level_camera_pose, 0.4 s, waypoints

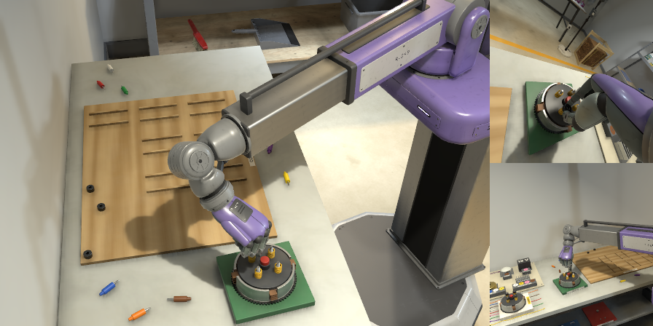R 14 894 746, 0 100 0, 90 0 -44, 0, tips 15 36 122, 17 62 122, 7 32 70, -8 29 64, -17 31 56. Base. Camera 1847, 0 67 74, 100 0 0
R503724437500600500590500456000t500500500i500500500m500500500r500500500l500500500 B500500500

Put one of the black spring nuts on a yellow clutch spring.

R503724437500600500516500401000t503517493i502484495r500500499l501500502
